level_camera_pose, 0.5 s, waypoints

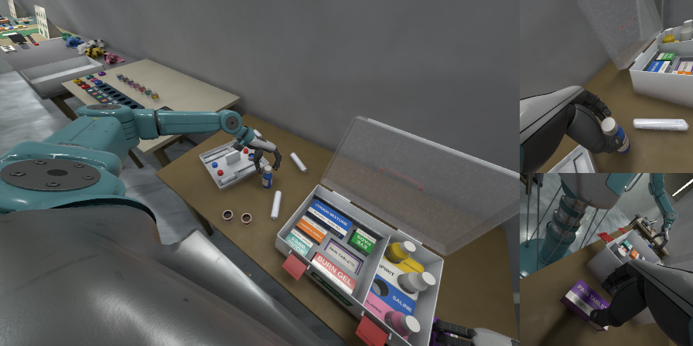R 426 525 -53, 0 100 0, -84 0 55, 44, tips 15 17 125, 21 76 125, 4 76 126. L 30 485 423, 11 95 -29, -93 0 -36, 43, tips 15 -18 124, 21 -75 125, 4 -76 125. Base. Camera 593, 0 77 64, 100 0 0
R607631237500600500416500555044t500500500i500500500m500500500 L508621356511595471407500464043t500500500i500500500m500500500 B500500500

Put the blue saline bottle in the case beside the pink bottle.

R607631237500600499416501555044i500499500 L507621356511595471407500464029t500493500i500507500m500509500
